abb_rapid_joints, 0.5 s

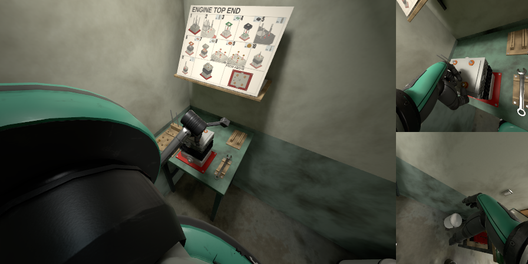R joints 18 73 28 112 78 -103 14, 378 -440 493, 0 0 -100, 100 0 0, 96, tips 15 -12 123, 21 106 124, 4 106 125, -13 107 122, -28 104 102. L joints -12 16 5 137 -12 -101 48, 346 332 189, 1 -1 -100, -64 -77 0, 10, tips 18 -29 106, 17 -65 108, 7 -44 74, -10 -40 66, -21 -39 60. Torso joints 405. Base. Head 43 45. Camera 64 55 641, 51 48 -71, 68 -73 -1
T_ROB_R: MoveAbsJ [17.8,72.9,28.2,112.4,77.7,-102.9,14.0], vmax, fine, tool0;
T_ROB_R: g_MoveTo 96.0;
T_ROB_R: Set_thumb [14.9,-12.0,123.1];
T_ROB_R: Set_index [21.1,105.6,124.2];
T_ROB_R: Set_middle [3.9,106.3,125.3];
T_ROB_R: Set_ring [-12.6,106.7,121.6];
T_ROB_R: Set_little [-28.2,104.4,102.2];
T_ROB_L: MoveAbsJ [-12.0,16.2,4.7,137.1,-11.8,-101.1,48.3], vmax, fine, tool0;
T_ROB_L: g_MoveTo 10.0;
T_ROB_L: Set_thumb [17.6,-29.1,106.1];
T_ROB_L: Set_index [17.4,-64.7,108.3];
T_ROB_L: Set_middle [6.7,-43.6,73.8];
T_ROB_L: Set_ring [-9.7,-39.9,66.0];
T_ROB_L: Set_little [-21.5,-38.9,59.8];
Set_torso [405.2];
Set_base [0.0,0.0,0.0];
Set_head [43.0,44.9];

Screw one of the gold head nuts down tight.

T_ROB_R: MoveAbsJ [17.8,72.9,28.1,112.3,77.7,-102.8,14.0], vmax, fine, tool0;
T_ROB_L: MoveAbsJ [-8.4,14.0,1.5,134.8,-18.8,-106.6,53.6], vmax, fine, tool0;
T_ROB_L: g_MoveTo 2.7;
T_ROB_L: Set_thumb [17.6,-30.9,106.3];
T_ROB_L: Set_index [18.4,-54.8,107.7];
T_ROB_L: Set_middle [6.7,-44.3,73.2];
T_ROB_L: Set_ring [-9.8,-40.4,65.4];
T_ROB_L: Set_little [-21.4,-38.8,59.7];
Set_base [0.1,0.0,0.0];
